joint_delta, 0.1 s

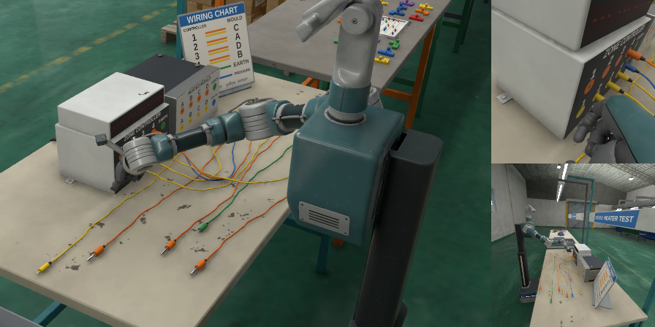R joints 61 24 -80 76 20 -86 135, 681 -121 925, 40 13 -91, 33 -94 1, 11, tips 17 28 106, 17 66 108, 6 44 72, -10 41 64, -21 39 58. Torso joints 801. Base. Camera -223 1110 1948, 33 -78 -53, -90 -43 7

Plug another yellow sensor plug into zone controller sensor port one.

R502493477526496581439499t500500500i500500500m500499501r500500501l500500502 T502 B500500500
